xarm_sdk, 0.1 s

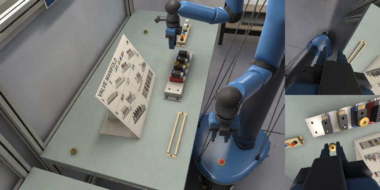R 334 -213 138, 0 -1 -100, 48 88 -1, 25. L 284 393 140, 0 0 -100, 97 -26 0, 36. Base. Camera 564 875 953, -2 -68 -73, -99 12 -9
right.set_servo_cartesian([334.0, -212.9, 138.0, -179.3, 0.3, 151.5])
right.set_gripper_position(224)
left.set_servo_cartesian([284.1, 393.4, 140.0, -179.9, 0.1, 75.2])
left.set_gripper_position(325)
base.move(0.0, 0.0, 0.0)

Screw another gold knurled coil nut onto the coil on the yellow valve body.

right.set_servo_cartesian([321.1, -169.9, 138.6, -179.9, 0.1, 171.0])
right.set_gripper_position(0)
left.set_servo_cartesian([284.3, 393.2, 140.0, -179.9, 0.1, 75.2])
base.move(0.0, -0.1, 0.0)
